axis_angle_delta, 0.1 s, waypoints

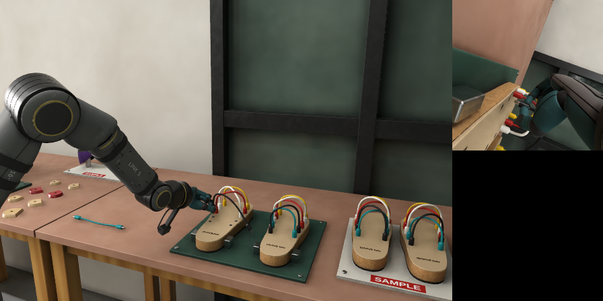R 582 -215 65, 53 -69 -49, 82 57 7, 1, tips 15 29 91, 16 46 92, 5 38 52. Base. Camera -231 -589 454, 89 38 -26, 39 -92 -1

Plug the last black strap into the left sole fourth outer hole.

position: 0.0 0.0 -1.0; rotation: -0.64 0.77 0.01 1.6; gripper: 0.0; thumb: 0.1 1.3 -0.7; index: 0.3 -1.3 -0.8; middle: 0.0 0.0 0.0
base: 0.0 0.1 0.0
